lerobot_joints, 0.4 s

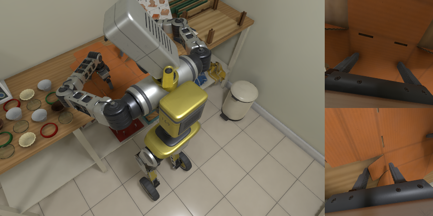R joints 81 30 -94 64 96 -64 33, 585 -156 52, 14 27 -95, 0 96 27, 56. L joints 73 21 -87 76 78 -78 -36, 495 64 15, 0 -10 -100, 100 -3 0, 110. Torso joints 453. Base. Camera -356 372 1007, 40 -37 -84, -66 -75 2
{"right_j1.pos": 81.1, "right_j2.pos": 30.1, "right_j3.pos": -93.9, "right_j4.pos": 63.8, "right_j5.pos": 96.0, "right_j6.pos": -63.7, "right_j7.pos": 32.6, "right_grip.pos": 51, "left_j1.pos": 72.6, "left_j2.pos": 21.0, "left_j3.pos": -87.3, "left_j4.pos": 76.3, "left_j5.pos": 78.5, "left_j6.pos": -78.3, "left_j7.pos": -36.3, "left_grip.pos": 100, "t1.pos": 453.5, "forward.pos": 0.0, "left.pos": 0.0, "turn_left.pos": 0.0}

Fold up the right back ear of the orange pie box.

{"right_j1.pos": 83.0, "right_j2.pos": 29.4, "right_j3.pos": -94.3, "right_j4.pos": 69.5, "right_j5.pos": 96.3, "right_j6.pos": -58.3, "right_j7.pos": 36.8, "right_grip.pos": 50, "left_j1.pos": 71.3, "left_j2.pos": 20.7, "left_j3.pos": -87.7, "left_j4.pos": 75.3, "left_j5.pos": 78.0, "left_j6.pos": -76.6, "left_j7.pos": -36.9, "left_grip.pos": 100, "t1.pos": 450.1, "forward.pos": 0.0, "left.pos": 0.1, "turn_left.pos": 0.0}
